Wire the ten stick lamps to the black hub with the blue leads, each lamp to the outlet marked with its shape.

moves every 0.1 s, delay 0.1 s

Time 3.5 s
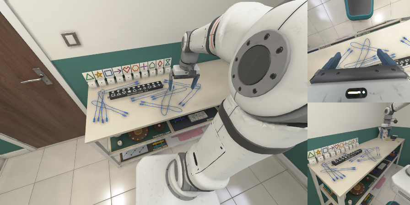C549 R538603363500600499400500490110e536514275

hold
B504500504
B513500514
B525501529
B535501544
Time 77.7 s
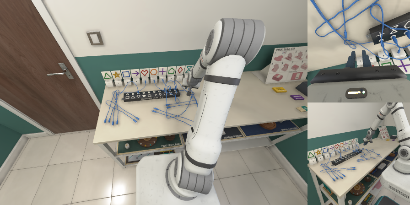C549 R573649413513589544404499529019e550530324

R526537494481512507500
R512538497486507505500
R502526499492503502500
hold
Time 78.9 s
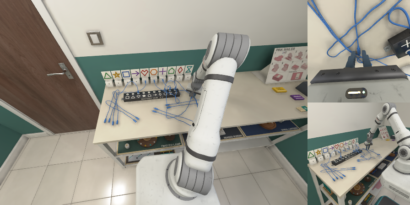C549 R579668409511597523410500543019e555541337

R499512499
R501507503
R503504505
R503503505
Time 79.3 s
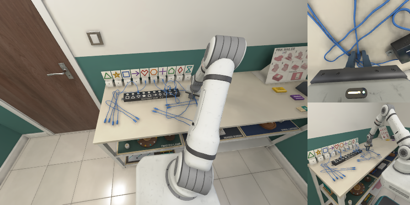C549 R579671410511597523410500543019e556543339

R501503503
hold
hold
R500502501500500500481
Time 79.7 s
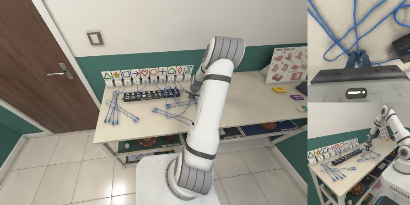C549 R579672411511597523410500543019e556543340

hold
hold
R501502501
hold
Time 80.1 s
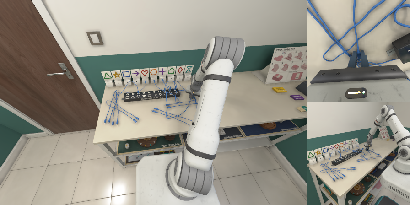C549 R579672411511597523410500543010e556543340

hold
hold
hold
R498500496
R496498491
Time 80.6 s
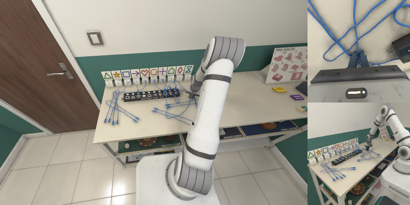C549 R579672411511597523410500543010e556543339

R494495487
R494492488
R496482493
R499469499500498500500
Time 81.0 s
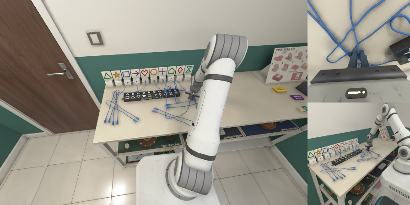C549 R577670407511597523410500543010e555541337

R502454508500493500500
R504448519500488500500
R507457537500484500500
R509473552500482500500
